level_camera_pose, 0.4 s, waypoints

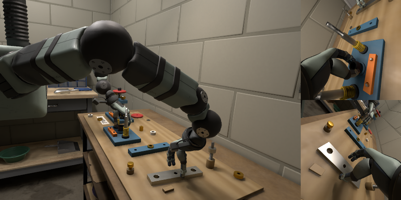R 100 311 519, 0 100 0, -35 0 94, 54, tips 12 6 105, 20 72 106, 5 73 106, -8 34 55. L -119 293 823, 0 100 0, -99 0 17, 24, tips 13 -21 104, 20 -57 105, 5 -57 105, -9 -36 47. Base. Camera 353, 1 19 98, 100 -6 0
R525578380500600500465500594054t500500500i500500500m500500500r500500500 L470573456500600500401500517024t500500500i500500500m500500500r500500500 B500500500

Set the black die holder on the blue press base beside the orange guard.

Rr500500499 L470574456500600500401500517009t501486496i499507498m500507498
